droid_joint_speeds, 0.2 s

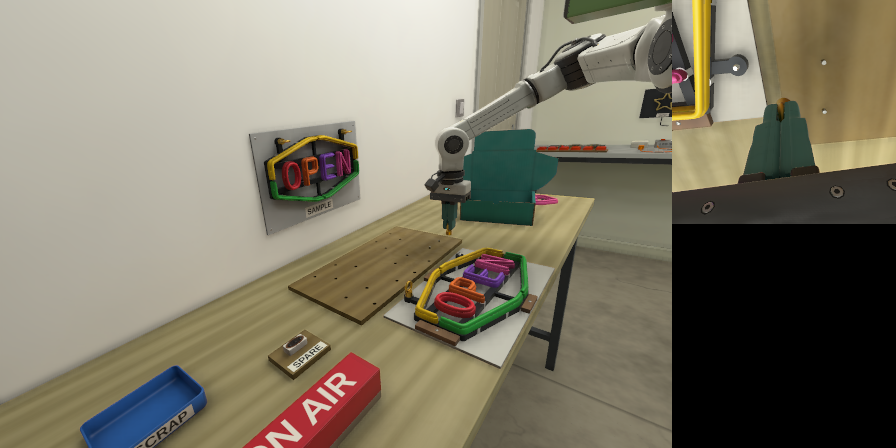R joints 67 95 -118 100 -90 62 -61, 738 -153 77, 0 0 -100, 100 5 0, 4. Torso joints 512. Base. Camera 391 653 396, 66 -67 -33, -73 -68 -9

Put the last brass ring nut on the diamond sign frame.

[0.04, 0.03, -0.07, 0.55, -0.29, -0.06, 0.85, 1.00, 0.001, 0.000, 0.000, 0.00]
